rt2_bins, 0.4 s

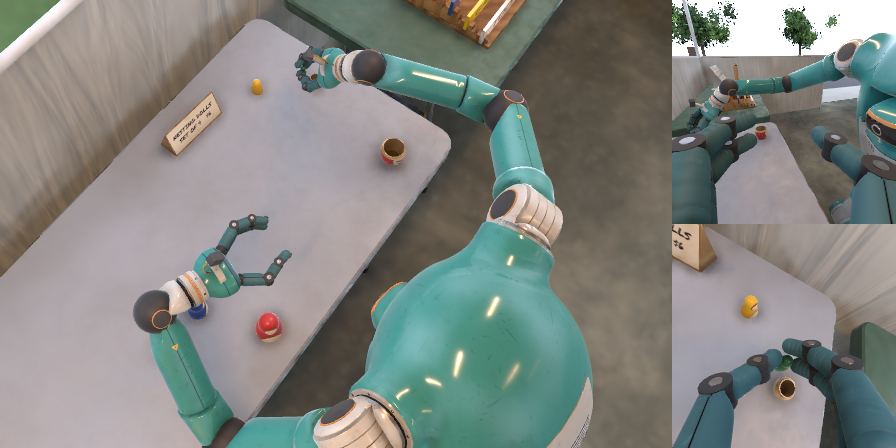R 681 -374 828, 72 1 -69, 38 -84 39, 4, tips 0 -11 145, 12 7 145, -12 14 147. L 398 58 1032, -25 -97 -7, -97 25 -6, 54, tips 0 36 145, 12 -35 146, -12 -35 146. Base. Camera 58 426 2245, 21 -35 -91, -78 -63 7

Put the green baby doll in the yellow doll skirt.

0 122 117 124 128 128 128 254 128 128 128 128 128 128 128 128 128 128 128 128 128 128 128 145 128 128 128 128 128 128 128 128 128 128 128 128
